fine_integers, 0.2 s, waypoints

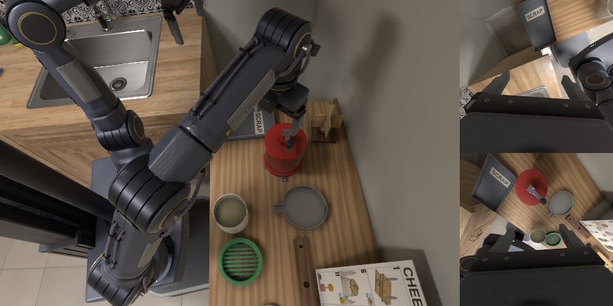R 491 41 372, 0 0 -100, 58 -82 0, 95. L 341 369 420, 0 0 -100, -60 -80 0, 110. Base. Camera 373 -289 886, -1 46 -89, 97 -20 -11
49075,4144,37199,29946,9485,-84,9454,34143,36867,42025,-29776,10007,66,11000,0,0,0

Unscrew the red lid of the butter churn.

54041,9232,28893,25017,18935,42,5214,35843,34165,36985,-23216,21155,105,7000,18,63,-7
